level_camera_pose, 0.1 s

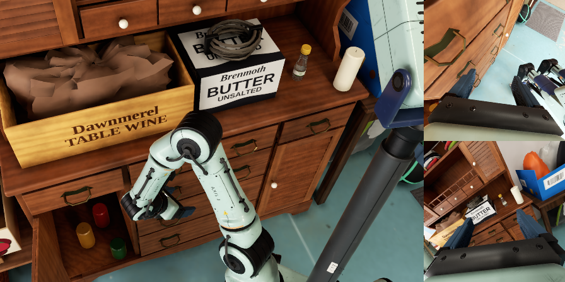R 546 767 590, -35 14 93, 88 37 28, 94. L -13 1163 663, 47 74 48, 71 0 -71, 80. Camera 1763, 6 79 61, 100 -7 0
R637692398465514593588537528094 L497791416547574548571500429080

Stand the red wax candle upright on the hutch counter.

L482801411536574557584500447080
